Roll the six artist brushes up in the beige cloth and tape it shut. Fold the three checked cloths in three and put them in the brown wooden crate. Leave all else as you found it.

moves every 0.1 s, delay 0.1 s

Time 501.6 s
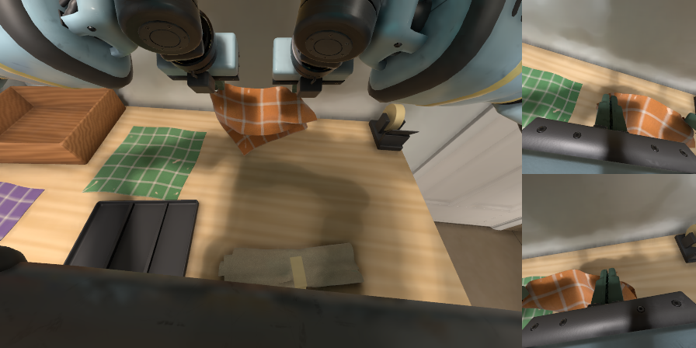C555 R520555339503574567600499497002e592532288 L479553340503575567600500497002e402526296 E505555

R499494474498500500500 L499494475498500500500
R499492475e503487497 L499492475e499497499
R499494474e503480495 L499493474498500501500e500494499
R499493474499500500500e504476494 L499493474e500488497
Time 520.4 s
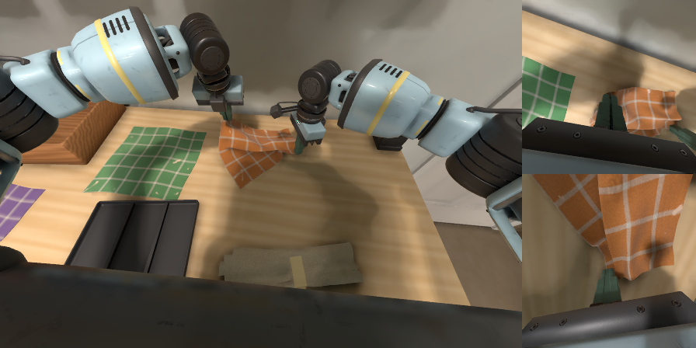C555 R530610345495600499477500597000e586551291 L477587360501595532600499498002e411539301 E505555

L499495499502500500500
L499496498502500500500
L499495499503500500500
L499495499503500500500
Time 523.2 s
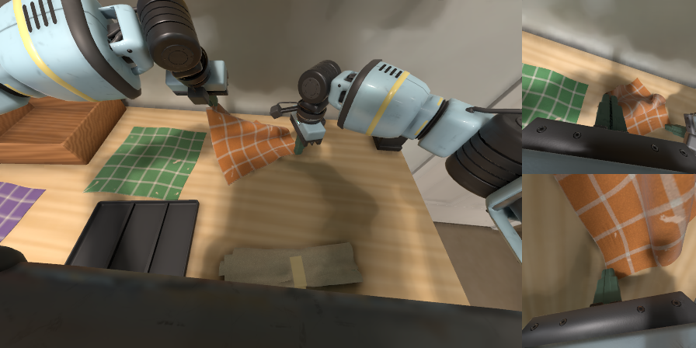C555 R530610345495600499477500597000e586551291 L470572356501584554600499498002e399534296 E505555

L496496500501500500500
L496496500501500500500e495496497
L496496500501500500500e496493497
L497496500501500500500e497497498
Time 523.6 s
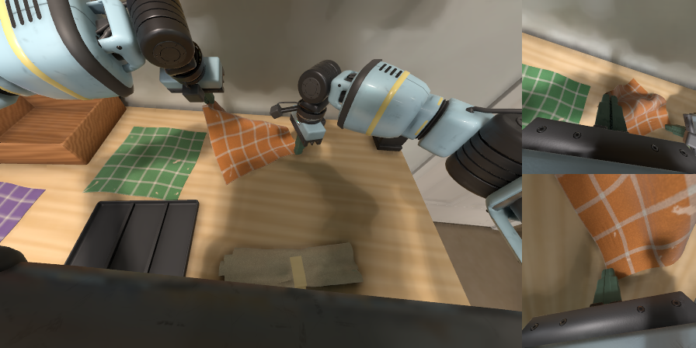C555 R530610345495600499477500597000e586551291 L468570355501583555600499498002e397532295 E505555

L497495500e497498498
L496496499501501500500
L496495500
L498498500501500500500
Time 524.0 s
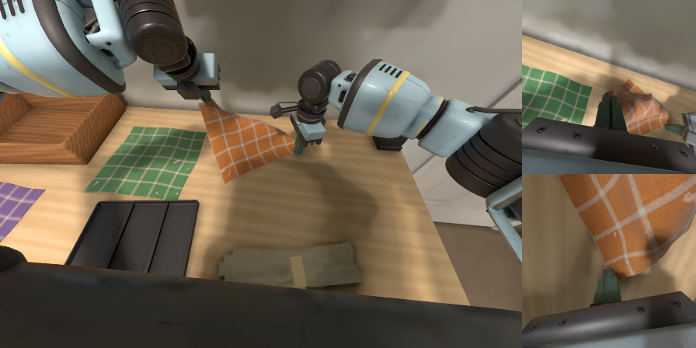C555 R530610345495600499477500597000e586551291 L467568355502582557600499498002e395531294 E505555

R500506500
hold
R500505499
hold
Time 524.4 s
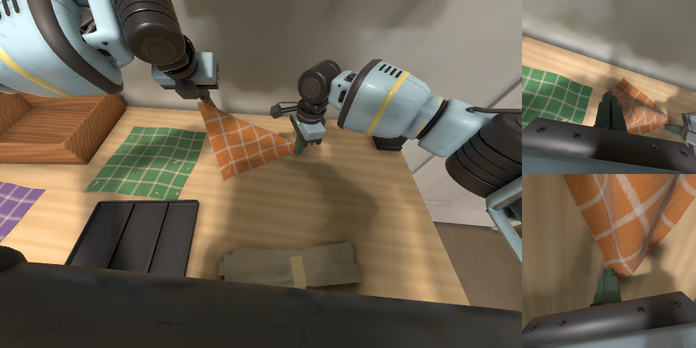C555 R530610345495600499477499597000e586551291 L466568355502582557600499498002e395531294 E505555

hold
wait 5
L499505492497496500500
L498509484495491500500
L498511480494489500500
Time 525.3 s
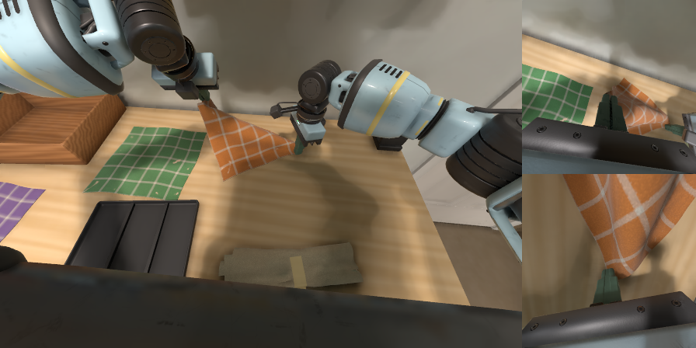C555 R530610345495600499477499597000e586551290 L466569353500583555600499502002e395532294 E505555

L498510480494489500500
L499510480494490500500
L499510480494490500500
L498510480494489500500
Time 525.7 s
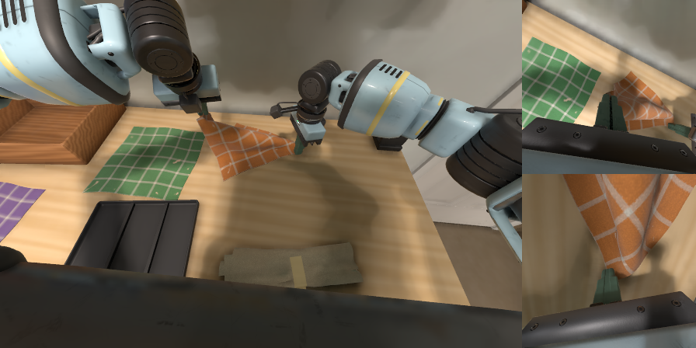C555 R530610345494600499477499597000e586551291 L465573344492588547598499518002e397533295 E505555

L498511479494489500500e504499502
L501512479493490498500
L503512478493490497500
L504513478493489497500
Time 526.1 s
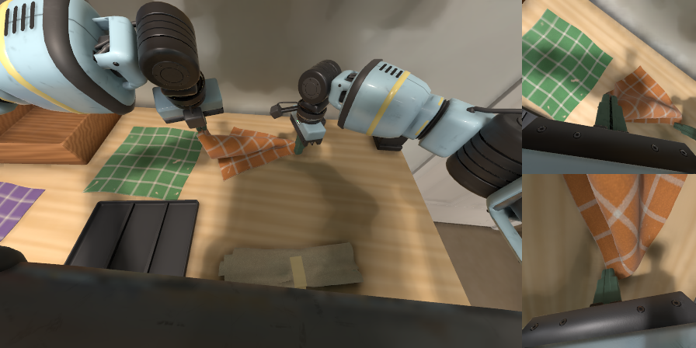C555 R530610345494600499477499597000e586551291 L465578335487592538594500533002e398534295 E505555

L504514477493489497500
L504513477492490497500
L504513477492490497500
L505513478493489497500
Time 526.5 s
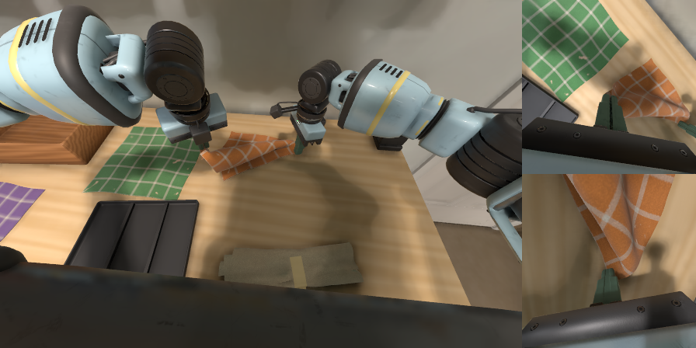C555 R530610345494600499477499597000e586551290 L467584324486596525588500548002e399537296 E505555

L505512478494489496500
L505511479494491496500e500505500
L506510481494492496500
L507509482494492495500
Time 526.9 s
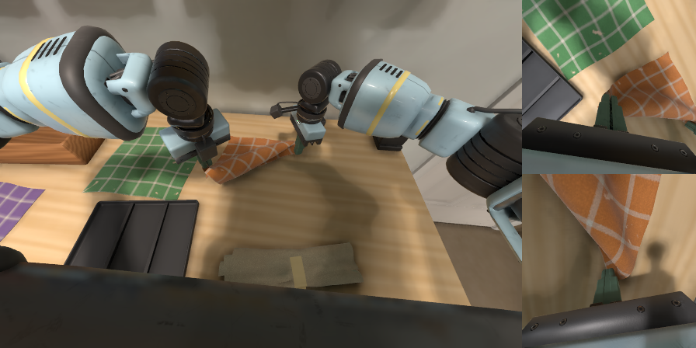C555 R530609345495600499477499597000e586551290 L469588315489598515580500560002e399540296 E505555

L507509482494492495500
L506509482495491495500
L507508482495491495500
L507508482494492495500
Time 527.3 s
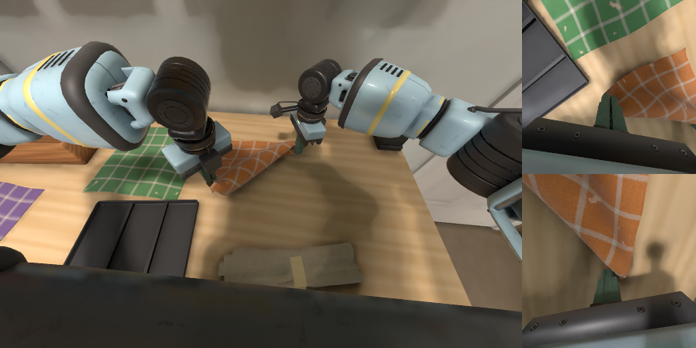C555 R530609345494600499477499597000e586551290 L472592307495600506572500570002e398544296 E505555

L507508483494493496500
L504505489
L501502497499498499500
hold
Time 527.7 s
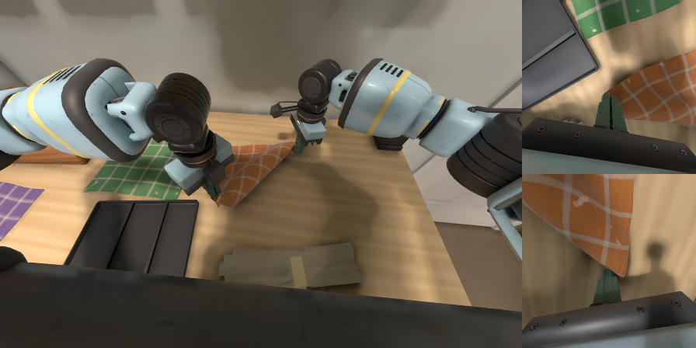C555 R530609345494600499477499597000e586551290 L474595301499600500566501575002e397546295 E505555

hold
hold
R500497500499501500510
R500492499499503500508 L500500500
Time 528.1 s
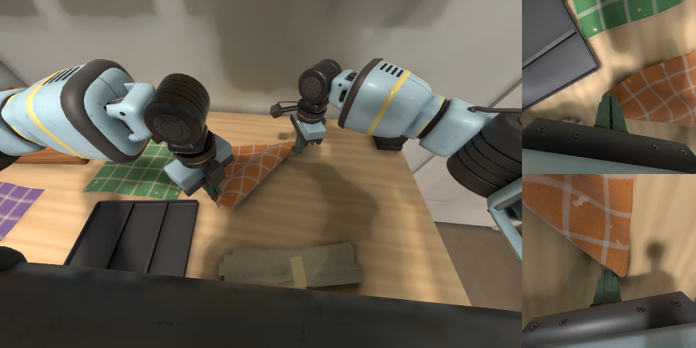C555 R530609345494600499477499597000e586551290 L474595301500600499565501576002e397546295 E505555

R500488500499503501500
R499486500499503502506
R492481500499504503500
R485478500499504503506
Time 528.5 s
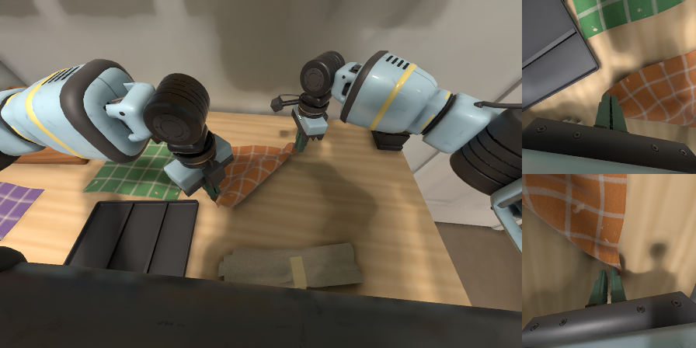C555 R529604345493600498482501598012e586548291 L474595301500600499565501576002e397546295 E505555

R481477501499504504500
R479479501499505504503
R475488500500504504500
R468497499500503504504e482498504
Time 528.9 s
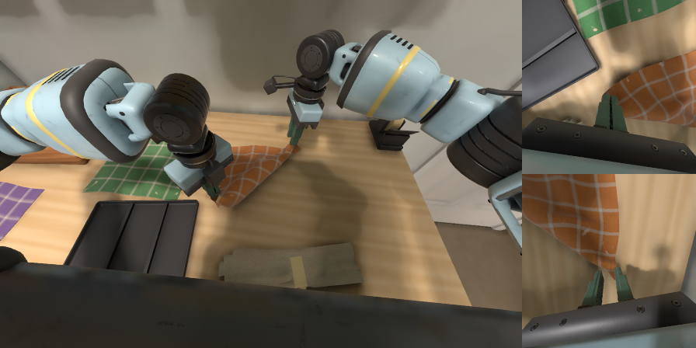C555 R521594345487599497489501599021e581546292 L474595301500600499565501576002e397546295 E505555

R465502500500503504500
R465501500500503504503
R466502499500503504500
R466502499500503503503
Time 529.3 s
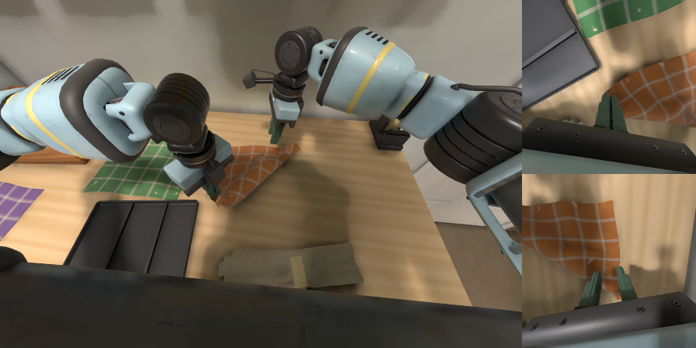C555 R506595345481598498493501600028e571546294 L474595301500600499565501576002e397546295 E505555

R465502500500503503500
R466502500500503504500
R470507499500502503500
R474511499500502503500e481504499
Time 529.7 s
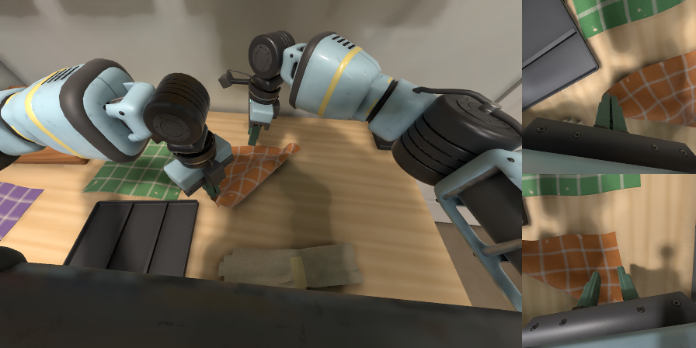C555 R491596345476597499497501600031e560548294 L474595301500600499565501576002e397546295 E505555

R476513499500503503500e481504500
R476513500500503502500
R476514499500502502500
R478514499500502502500
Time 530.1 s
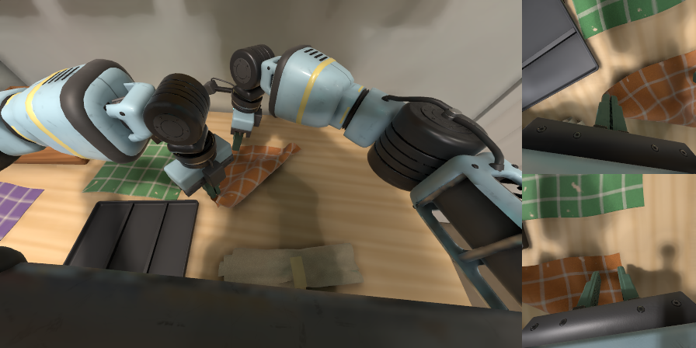C555 R480601344473596499501501600031e551550293 L474595301500600499565501576002e397546295 E505555

R486512500
R495510501
R500510500
R501509500
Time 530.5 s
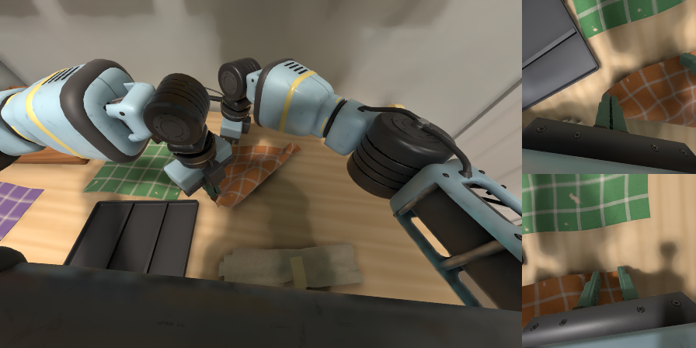C555 R476606344472596499502501600031e548553292 L474595301500600499565501576002e397546295 E505555

R501506500
hold
R500500500
hold
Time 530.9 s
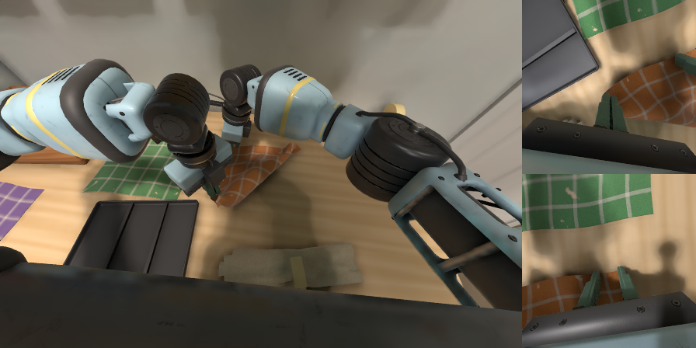C555 R476608344471596500502501600031e548554292 L474595301500600499565501576002e397546295 E505555

hold
hold
R500502500
R499503500
R499503500
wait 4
R500503500500500501495
hold
hold
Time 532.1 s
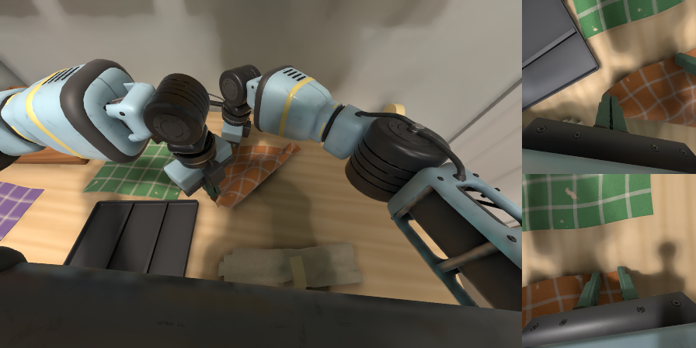C555 R476609344471596500502500600026e548554292 L474595301500600499565501576002e397546295 E505555

hold
R500504499499500499496
hold
R500503499500500500500
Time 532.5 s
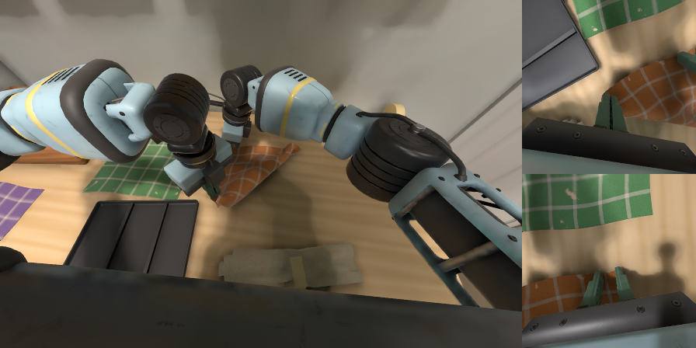C555 R475609344471596500502501600023e547554292 L474595301500600499565501576002e397546295 E505555

hold
R500503500500500500495
hold
hold
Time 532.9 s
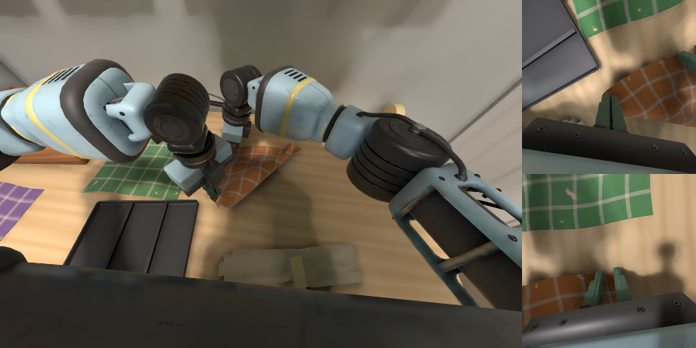C555 R475609344471596500502500600018e548554292 L474595301500600499565501576002e397546295 E505555

hold
R500504499499500500496
hold
R500503499499500500495
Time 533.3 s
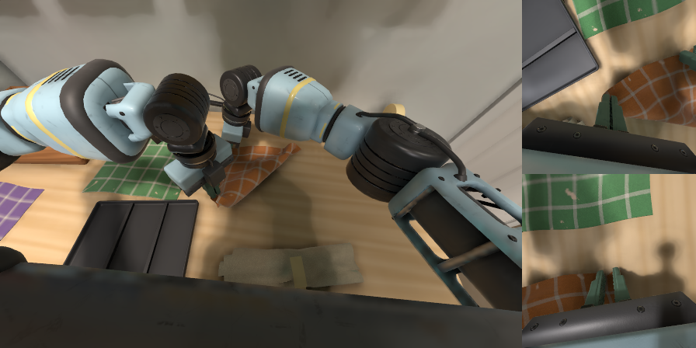C555 R475609344471596500502501600015e548554292 L474595301500600499565501576002e397546295 E505555

hold
R500504500500500499497
hold
hold
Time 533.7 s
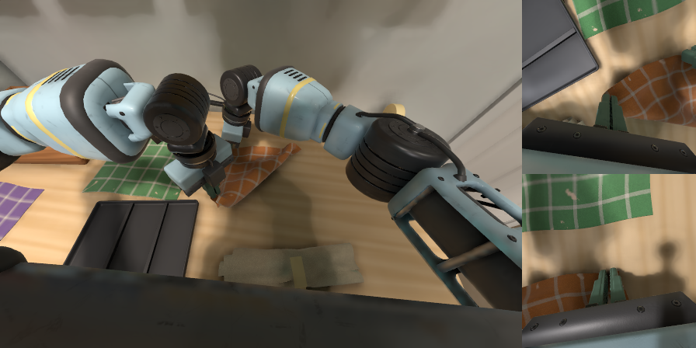C555 R475609345471596500502501600006e547554292 L474595301500600499565501576002e397546295 E505555

R500503499
R500503499500500500497
hold
R501503500499500500507
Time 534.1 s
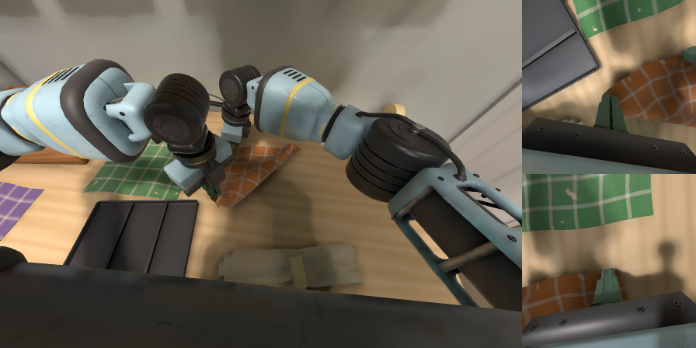C555 R475609344471596500502500600000e548554292 L474595301500600499565501576002e397546295 E505555

hold
R500504500
R500504500500500500500
R500504500500500500495
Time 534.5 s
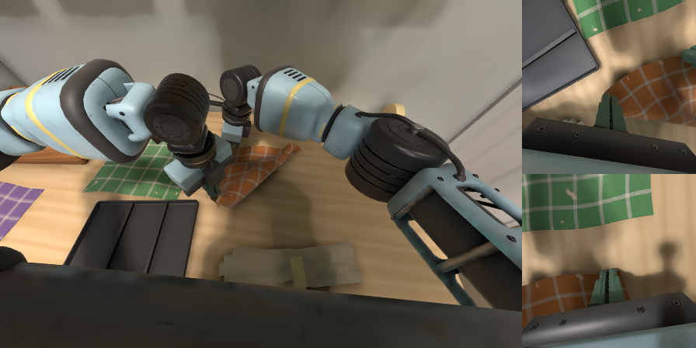C555 R475609344471596500502501600003e548554292 L474595301500600499565501576002e397546295 E505555

hold
R500503500
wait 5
R501498500500500498510
R502496499500500496500
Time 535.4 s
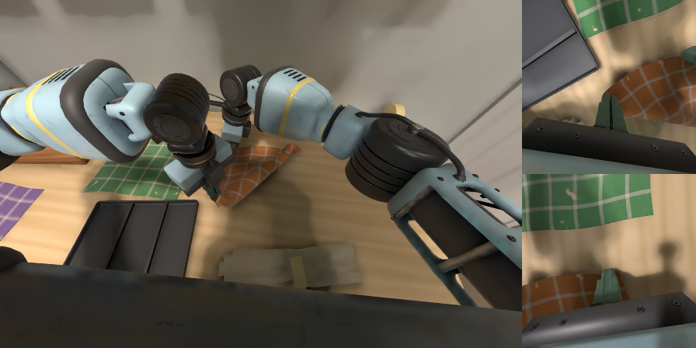C555 R475608344471596500502501600000e547554292 L474595301500600499565501576002e397546295 E505555

R502494499501500495500
R503494498501500495509
R502495498500500494500
R502498498500500493508
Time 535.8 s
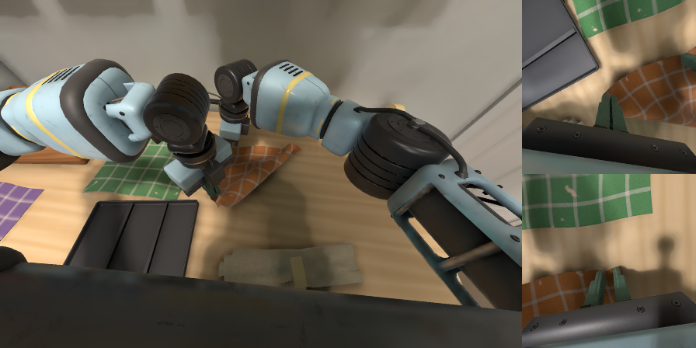C555 R477606344478598501502500600019e545551292 L474595301500600499565501576002e397546295 E505555

R502499498500500493500
R502500497500500494509
R502500498500500494500
R502501499500500495500
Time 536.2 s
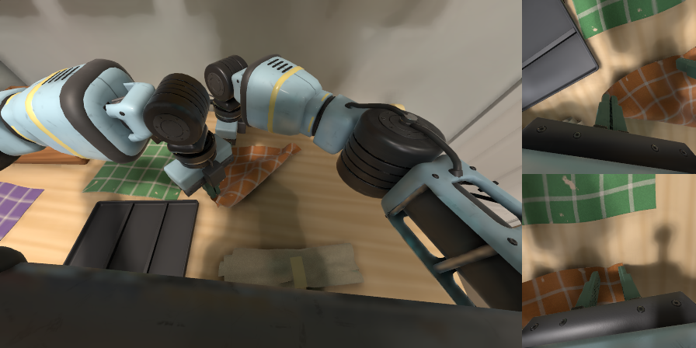C555 R477606343488599500502500600036e541549291 L474595301500600499565501576002e397546295 E505555

R500503499
R500505500
R500506500
R500505500
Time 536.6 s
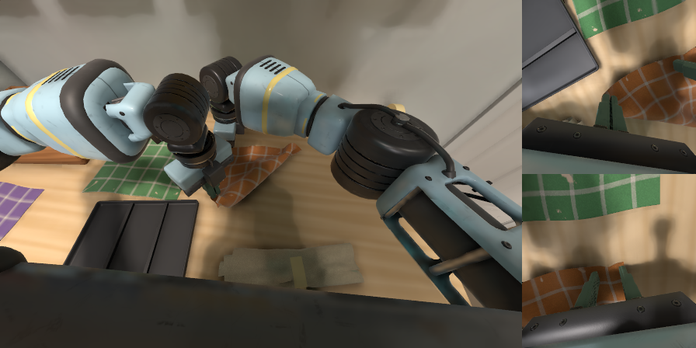C555 R478607342491600500502500600036e540550291 L474595301500600499565501576002e397546295 E505555

R500503500
hold
hold
R500501500
R500502500
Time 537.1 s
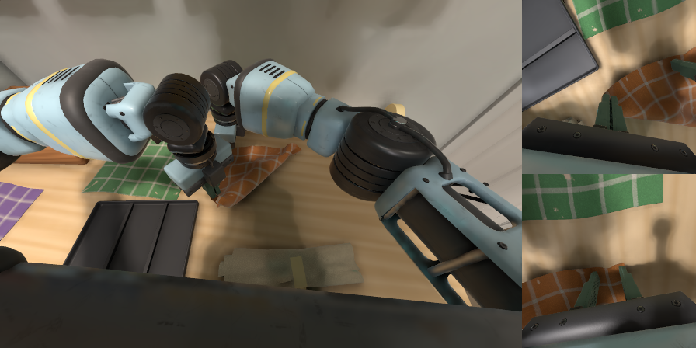C555 R478608342491600500502500600036e540550291 L474595301500600499565501576002e397546295 E505555

R499503500
R499503500
R500504499
R500504499
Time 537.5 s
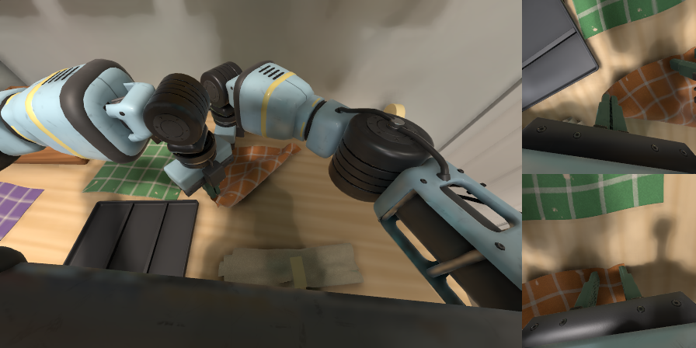C555 R477609343491600501502500600036e539551291 L474595301500600499565501576002e397546295 E505555

hold
hold
R500504500499500500494
hold
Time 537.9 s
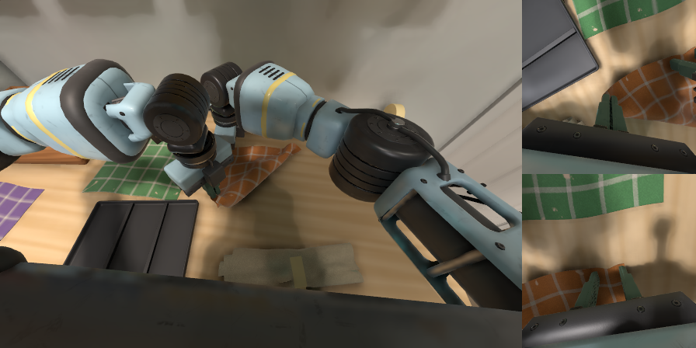C555 R477609343491600500502500600030e539551291 L474595301500600499565501576002e397546295 E505555

hold
hold
R500504499500500500497
hold
